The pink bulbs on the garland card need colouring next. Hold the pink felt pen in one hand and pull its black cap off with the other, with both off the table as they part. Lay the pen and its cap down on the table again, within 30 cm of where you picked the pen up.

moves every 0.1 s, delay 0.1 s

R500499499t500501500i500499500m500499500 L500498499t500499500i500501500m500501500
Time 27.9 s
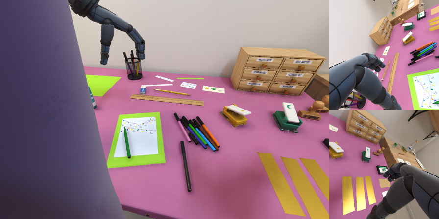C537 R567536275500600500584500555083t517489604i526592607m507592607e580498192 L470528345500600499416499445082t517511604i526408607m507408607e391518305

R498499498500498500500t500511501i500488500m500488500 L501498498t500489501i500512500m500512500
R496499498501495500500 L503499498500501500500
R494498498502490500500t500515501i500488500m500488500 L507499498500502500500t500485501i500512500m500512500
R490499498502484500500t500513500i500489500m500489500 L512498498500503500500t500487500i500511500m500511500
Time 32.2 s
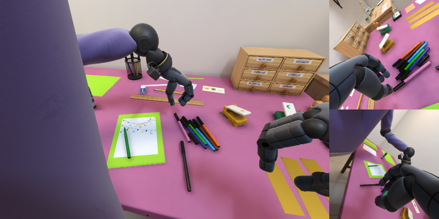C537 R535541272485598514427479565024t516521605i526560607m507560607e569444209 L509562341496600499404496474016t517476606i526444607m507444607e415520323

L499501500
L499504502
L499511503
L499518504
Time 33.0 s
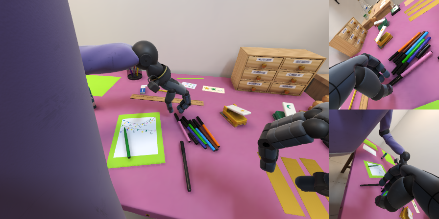C537 R535541272485598514427479565024t516521605i526560607m507560607e569444208 L509573343496600499404496474016t517476606i526444607m507444607e416523321

L501504496
L501500495
L501499495
L500501496
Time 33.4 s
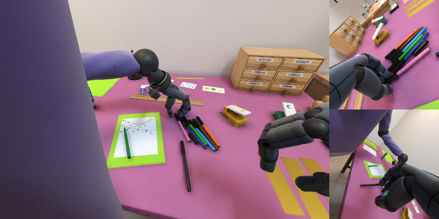C537 R535541272485598514427479565024t516521605i526560607m507560607e569444208 L509576342496600499404496474016t517476606i526444607m507444607e416525320

hold
L499501499
hold
hold
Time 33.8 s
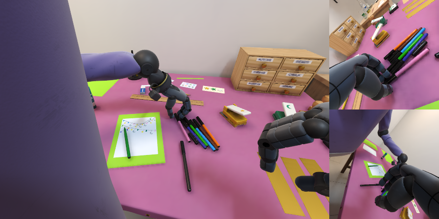C537 R535541272485598514427479565024t516521605i526560607m507560607e569444208 L509576342496600499404496474015t517476606i526444607m507444607e416525319

hold
L499500498i500499500
Lt500494500i500505500m500505500
hold
Li500505500m500505500
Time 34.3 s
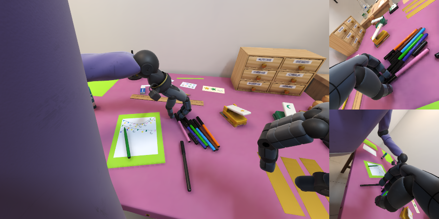C537 R535541272485598514427479565024t516521605i526560607m507560607e569444209 L509576342496600499404496473012t517473606i526446607m507446607e416525319

Lt500495500i500505500m500505500
Lt500500499i500505500m500505500
L499500499t500498500i500501500m500501500
Lt500495498i500502498
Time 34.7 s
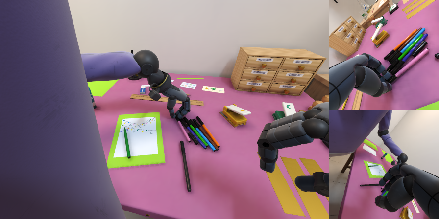C537 R535541272485598514427479565024t516521605i526560607m507560607e569444209 L509576342496600499404496473005t517471606i526451607m507451607e416525319

Li500501499
Lt501493498i500502499m500501499
Lt501495499i500503499
hold
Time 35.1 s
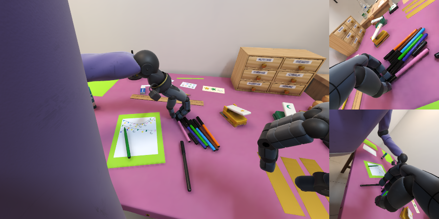C537 R535541272485598514427479565024t516521605i526560607m507560607e569444209 L509576342496600499404496474004t517470605i526450607m507450607e417525319

hold
hold
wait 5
L499499499
L499497499
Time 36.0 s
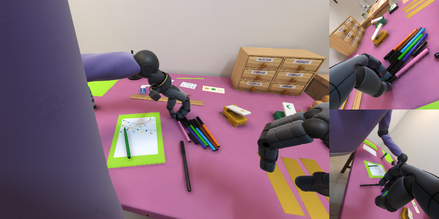C537 R535541272485598514427479565024t516521605i526560607m507560607e569444209 L509576342496600499404496474004t517470606i526450606m507450606e417525319

L499494499
L500489499
L500485499
L500484499
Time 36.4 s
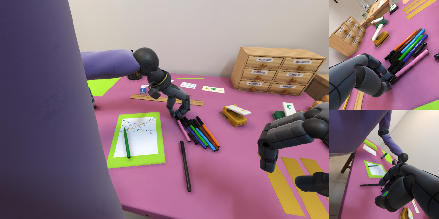C537 R535541272485598514427479565024t516521605i526560607m507560607e569444208 L509574342496600499404495474004t517470606i526450607m507450607e416525320

L500487499
L500492499
hold
hold
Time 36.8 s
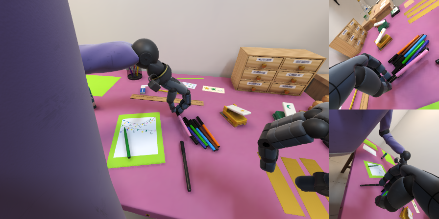C537 R535541272485598514427479565024t516521605i526560607m507560607e569444208 L509570342496600499404496474004t517470606i526450607m507450607e416523321

hold
Ri500499500m500499500 L500495499
L501492498500501500500
L504490495500503500500
Rt500501500 L507489491500505500500
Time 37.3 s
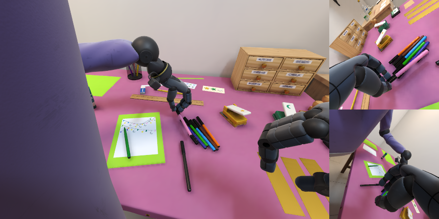C537 R535541272485598514427479565023t516521605i526559607m507559607e569444208 L509568342496600499404496474004t517470606i526450607m507450607e416522322

L511489488500509500500
L514491484500512500500
L519494480500515500500
L522497477500517500500
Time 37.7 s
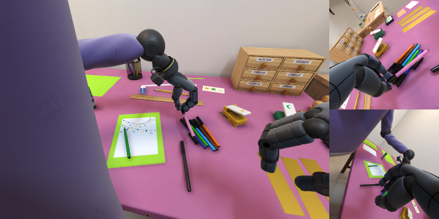C537 R535541272485598514427479565022t517522605i526559607m507559607e569444208 L514565337496600500401496487004t517470606i526450607m507450607e420522324

R499499499 L523498476500518500500
R499500500e501504501 L523499475499518500500
R498501504e501506502 L523499475499518500500
R498502509e499507505 L524499475500519500500
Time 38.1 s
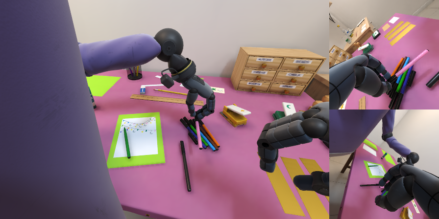C537 R534541273485598514427479565022t517522605i526559607m507559607e569445208 L524564327496600500401496514004t517470606i526450607m507450607e430525325

R497503513e497510509 L524498475500519500500
R496504516e496511510 L523498475500519500500
R496505517e495513512 L523499475500518500500
R496504517500500500500e495513512 L522498477500517500500
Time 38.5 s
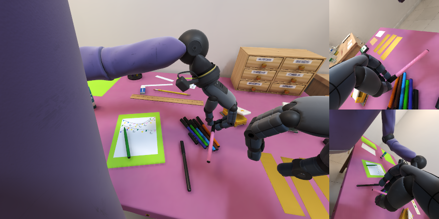C537 R533543279485598514427479565022t517522605i526559607m507559607e568449212 L534564316496600501409496542004t517470606i526450607m507450607e443527325

R495504517e495515510 L519498480500515500500e518503499
R496504517e495515510 L516499482500513500500e525501495
R497503513e495512509 L512498487500510500500
R497502509e496510507 L508499490500507500500
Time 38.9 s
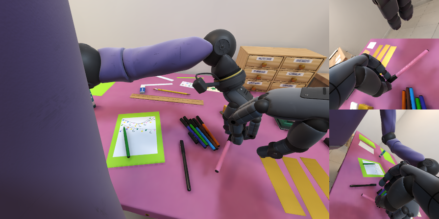C537 R531544287484598514427479565022t517522605i526559607m507559607e566453216 L543563307497600502421496562004t517470606i526450607m507450607e455527323

R498501505e498507504 L504499494
Re502506500 L502499497t499495499
L500498498500500500500
L500498499
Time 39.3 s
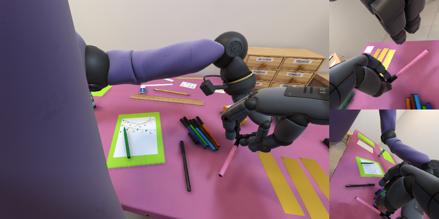C537 R531546290484598514427479565022t517522605i526559607m507559607e565457218 L545564305497600502425496566004t517470606i526450607m507450607e459527322

hold
hold
hold
R500502499
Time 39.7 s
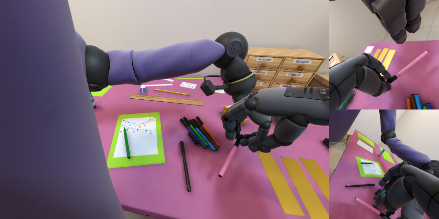C537 R531546290484598514427479566022t517522605i526559607m507559607e566457217 L545564305497600502426496567004t516469606i526450607m507450607e459527322

R501507499501499499500t501504499i500497499m500498499
R501518499502499498500t500499500i500499500m500499500e506522499 Lt501498499m500502500
R502527500503499497500t500504499i500496499m500498499e509533497
R501531501503499497500t501508498i500494498m500497499e506538499
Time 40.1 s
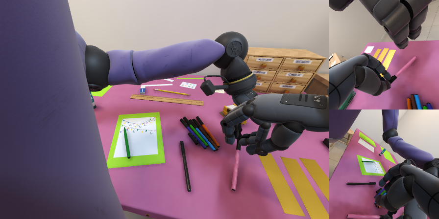C537 R531550290486598515426479565019t517523605i526558606m507558606e567461217 L545564305497600502425496567000t516466605i526451606m507451606e459527322

R500530502502499498500t501512497i500492497m500496499e501535500
R498525502501499499500t500497501i500502501m500502501
R497520502
R498513501
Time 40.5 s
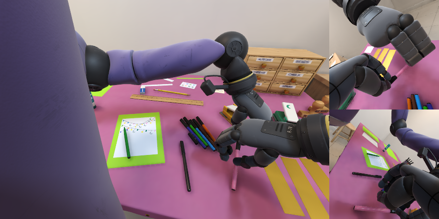C537 R531563291488598518425479563007t518531603i526553605m507553605e568476217 L545564305497600502425496567000t517466605i526452606m507452606e459527322

R499507500
R499503500
hold
hold
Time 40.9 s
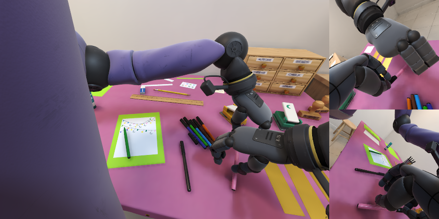C537 R531568292488598518425479563020t517523605i526558607m507558607e566480218 L545564305497600502425496567000t517466605i526452606m507452606e459527322

Rt500505500i500495500m500495500
Lt499499500
Ri500495500m500495500
Rt500504500i500495500m500495500
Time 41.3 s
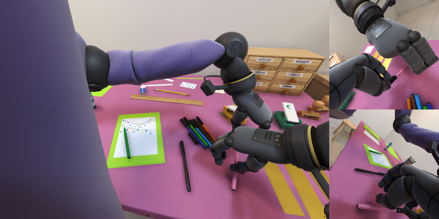C537 R531568292488598518425480563012t517526605i526554607m507554607e566480218 L545564305497600502425496567000t517466605i526452606m507452606e459527322

Rt500503500i500495500m500495500 Li500502500
Rt500503500i500495500m500495500
Rt500504500i500495500m500495500 Li500502499
Rt500504500i500495500m500495500 Lt500498499m500501499
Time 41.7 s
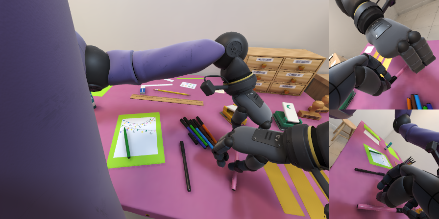C537 R531568292488598518425479563003t517530605i526548607m507548607e566480218 L545564305497600502425496567000t516467605i526453606m507453606e459527322

Rt500504500
Rt500504500
Rt500501500
Rt500505498i500496498m500497499 Lt500498500
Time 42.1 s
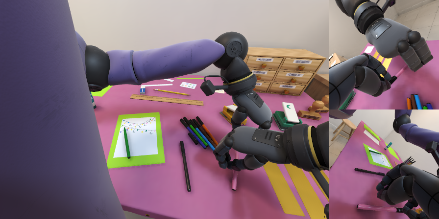C537 R531568292488598518425480563000t517534606i526545607m507545607e566480218 L545564305497600502425496567000t517466605i526453606m507453606e459527322

Rt501510496i500492496m500496498
Rt501513495i500491495m500495497
Rt500505498i500496498m500498499
Rt500501500i500499500m500499500 Lt500498499i500501500
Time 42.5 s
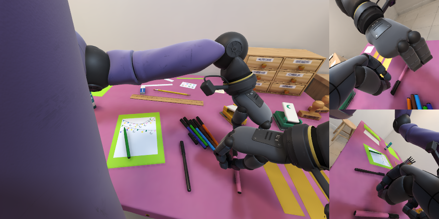C537 R531568292488598518425479563000t517536605i526543606m507543606e566480218 L545564305497600502425496567000t517465605i526454605m507454605e459527322

Rm500499500
R500498498m500499500 Lt500499500m500500501
R501494493t500498500i500503500m500504500 Lt500502500i500498500m500497500
R502489487t500491500i500511500m500510500 Lt500507501i500494501m500493501
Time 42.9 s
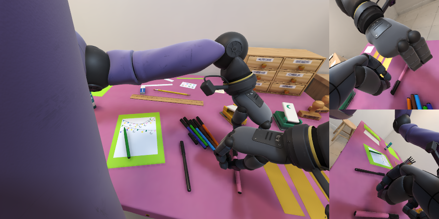C537 R531568292488598518425480563000t517534605i526543607m507543607e566480218 L545564305497600502425496567000t517465605i526454606m507454606e459527322

R504480478500501501500t500487500i500516500m500515500 Lt500510501i500491501m500491501
R506472468499501501500t500488500m500513500 Lt500509501
R507465464499501501500m500508500e519463476 L500498499501498500500t500506500
R507460462499501502500e515458475 L500498499501495500500
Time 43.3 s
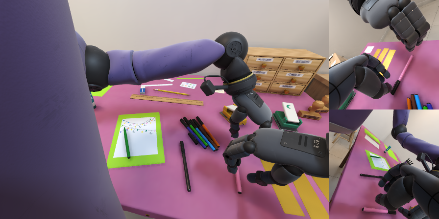C537 R533558281488598517426479564020t517523605i526558607m507558607e573471211 L545564305497600502425496566013t517474606i526445607m507445607e459527322

R508459461498500502500 L500497499500490500500
R508460461498500502500 L501497500500485500500
R506468466 L502497500500482500500
R505476472499501502500 L502497500501481499500
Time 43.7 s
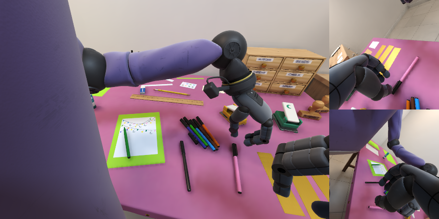C537 R537541265486598516427479565023t517521605i526560607m507560607e580453198 L546563305496600502415495552015t517475605i526444607m507444607e457529321

R503486483 L502496500501483499500
R501493492e497490498 L502496500500486500500
R500497497e496495504 L500498500500491500500
Re499498501
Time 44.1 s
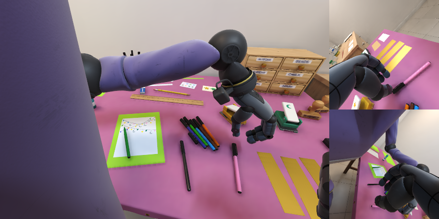C537 R538536259485598515428479566023t517521605i526560607m507560607e581445191 L547562306496600501405495530015t517475605i526444607m507444607e455531319

L500499499500499500500
L500499499
hold
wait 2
L498500499
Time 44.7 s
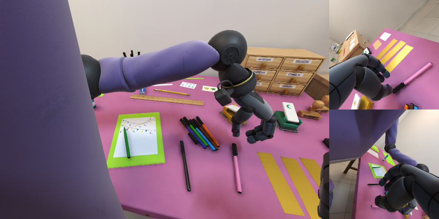C537 R538536259485598515428479566023t517521605i526560607m507560607e580445191 L547562306496600501404495528015t517475605i526444607m507444607e455531319

L498503500
L497509500
L496515500
L497518500
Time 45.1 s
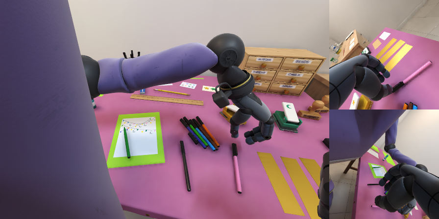C537 R538536259485598515428479566023t517521605i526560607m507560607e580445191 L546565306496600501404495528015t517475605i526444607m507444607e454532318

L498518500
L499515499
L499511499
L499508499
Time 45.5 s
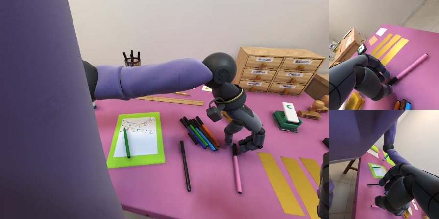C537 R538536259485598515428479566023t517521605i526560607m507560607e580445191 L546573306496600501404495528015t517475605i526444607m507444607e452533317

L499506499
L500503499
L500501499
Li500499500
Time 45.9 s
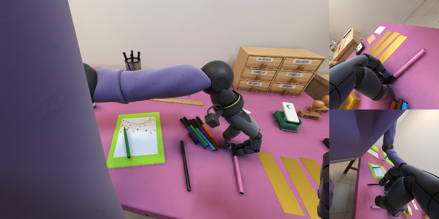C537 R538536259485598515428479566023t517521605i526560607m507560607e580445191 L546576306496600501404496528015t517475605i526445607m507445607e452534316

hold
hold
Li500498500
L499499500t500496500i500504500m500505500
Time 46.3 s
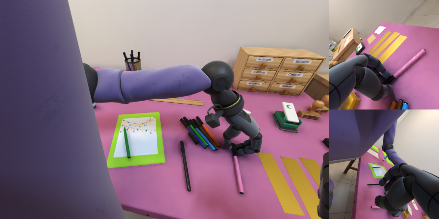C537 R538536259485598515428479566023t517521605i526560607m507560607e580445191 L546576306496600501404496528014t517475605i526445606m507445606e452534316

hold
L499499499501500500500t500496500i500505500
L499499499t500496500i500500501m500505500
Lt500501500i500499500m500503500
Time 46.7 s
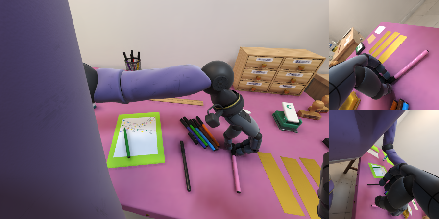C537 R538536259485598515428479566023t517521605i526560607m507560607e580445191 L546576306496600502404496528008t517473605i526449606m507449606e452534316

Lt501497499i500502499m500501499
hold
Lt501495499i500503499m500502499
hold
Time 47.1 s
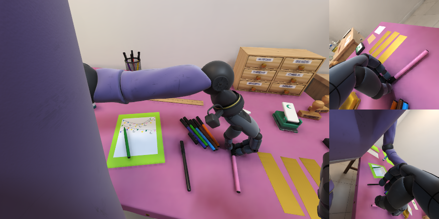C537 R538536259485598515428479566023t517521605i526560607m507560607e580445191 L546576306496600502404495528007t517472605i526449606m507449606e452534316

hold
hold
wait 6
L499497499
L499494499
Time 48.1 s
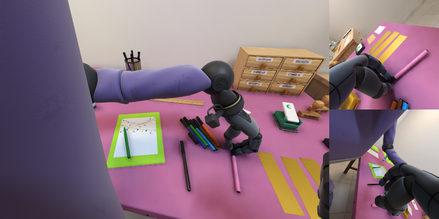C537 R538536259485598515428479566023t517521605i526560607m507560607e580445191 L546576306496600502404495528006t517472605i526450606m507450606e452534316

L500488499
L500484500
L500484500
L499488499
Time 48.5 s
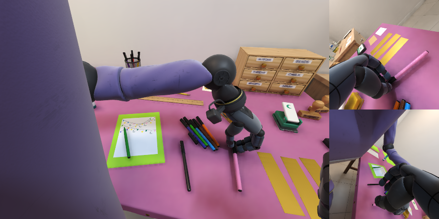C537 R538536259485598515428479566023t517521605i526560607m507560607e580445191 L546572306496600502404495528006t517472605i526450606m507450606e452533317

L500492499
hold
hold
hold
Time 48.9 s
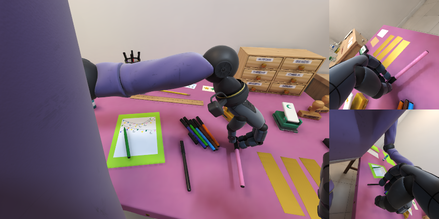C537 R538536259485598515428479566023t517521605i526560607m507560607e580445191 L546569306496600502404495528006t517472605i526450606m507450606e453532318

Rt500501500i500499500m500499500 L499497498499501499500
L499495499498502497500
L498492500497504494500
R499499500 L497491499496506492500
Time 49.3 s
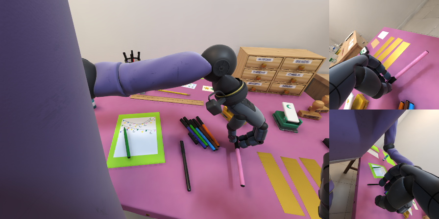C537 R538536259485598515428479566022t517521605i526559607m507559607e580445191 L546568306499600500405499531006t517472605i526450606m507450606e452532318

R498501505 L497491499494508489500
R496503512 L497491499493509487500
R494505522 L497494500493510487500
R493507529 L497497500492511487500
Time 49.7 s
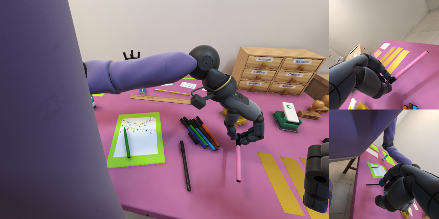C537 R537538263484598515428479566022t517522605i526559607m507559607e580446193 L545564306515598490411518541006t517472605i526450606m507450606e446532319

R492508534499500500500 L497500500492510486500
R492509536 L497500500492510486500
R491509537e483517530 L497500499493510487500e499503496
R492509535e485521526 L498500499493510488500e505508490
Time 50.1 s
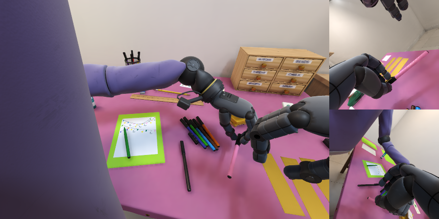C537 R534542278484598513427479566022t517522605i526559607m507559607e573451207 L545564306532591474424541551006t517472605i526450606m507450606e443533318

R493508531e488521520 L498499499494508489500
R494506526500500499500e489521518 L498499498495507491500
R495503518e492514511 L499499499498505495500
R497502509e496510506 L500499499499502497500t499496499
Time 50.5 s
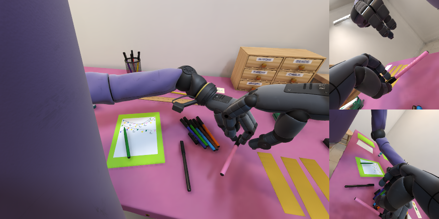C537 R531545292485598513427480566022t517522605i526559607m507559607e568459216 L544564305542583462438556554006t517472605i526450606m507450606e444536314

R499500503501500500500
hold
hold
hold
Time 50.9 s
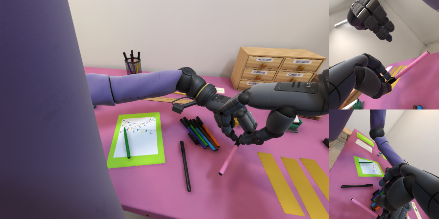C537 R530546294485598514427480565022t517522605i526559607m507559607e567461218 L544564305543582462439558554006t516472605i526450606m507450606e445536314

R500502497
R501507496501500499500
R502517494502500498500
R503526494503500498500
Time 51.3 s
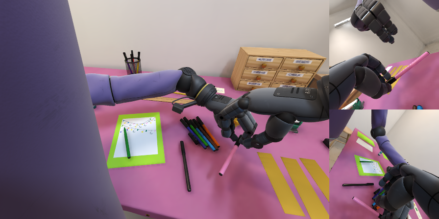C537 R531549293486598515427480565022t517522605i526559607m507559607e567463217 L544564305543582462439558555006t516472605i526450606m507450606e445536314

R502531495502500498500
R501530497502500498500
R499524500 L499498499
R499518501
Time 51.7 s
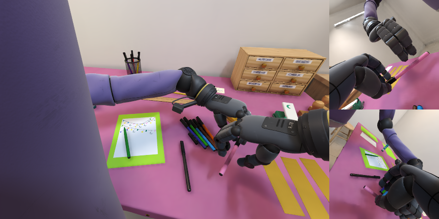C537 R532562292488598518427479565022t517522605i526559607m507559607e568473217 L544564305543582462439558555006t516472605i526450606m507450606e445536314

R498512501
R498507500 Lt501496499
R499502499
hold
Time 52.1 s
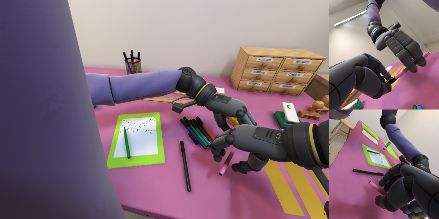C537 R531567293488598518427479565022t517522605i526559607m507559607e567480218 L544564305543582462439558555006t516472605i526450606m507450606e445536314

hold
Rt500504500i500495500m500495500
hold
Ri500495500m500495500
R500498498t500503500i500495500m500495500
